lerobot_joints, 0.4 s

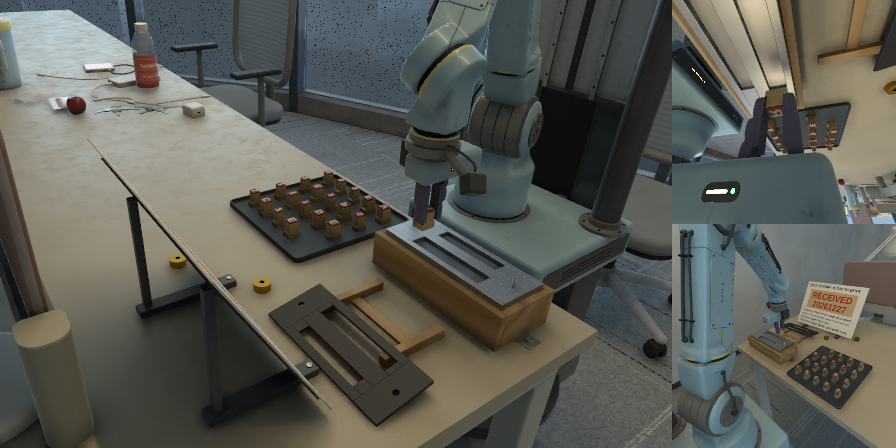R joints -18 16 6 119 -16 52 102, 429 159 864, -1 0 -100, 100 -1 -1, 17. Torso joints 370. Camera 930 608 1211, -54 -69 -49, -80 59 5
{"j1.pos": -18.3, "j2.pos": 16.3, "j3.pos": 5.9, "j4.pos": 119.5, "j5.pos": -16.0, "j6.pos": 52.4, "j7.pos": 102.5, "grip.pos": 24, "t1.pos": 370.2}

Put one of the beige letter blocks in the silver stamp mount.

{"j1.pos": -18.3, "j2.pos": 17.3, "j3.pos": 5.8, "j4.pos": 120.7, "j5.pos": -15.2, "j6.pos": 49.5, "j7.pos": 103.2, "grip.pos": 13, "t1.pos": 370.2}
